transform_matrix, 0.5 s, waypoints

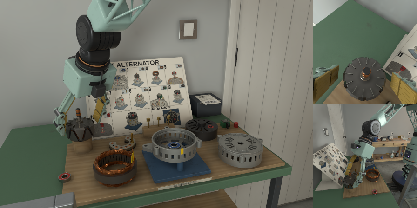R 1047 545 117, 41 24 -88, 50 -87 0, 120. Camera 245 492 470, 90 -23 -36, -26 -97 -2
matrix: 0.760 0.501 0.414 1.047 0.440 -0.865 0.241 0.545 0.479 -0.001 -0.878 0.117; gripper: 0.120

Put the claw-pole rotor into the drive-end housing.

matrix: 0.759 0.501 0.415 1.047 0.439 -0.865 0.242 0.545 0.480 -0.001 -0.877 0.114; gripper: 0.080
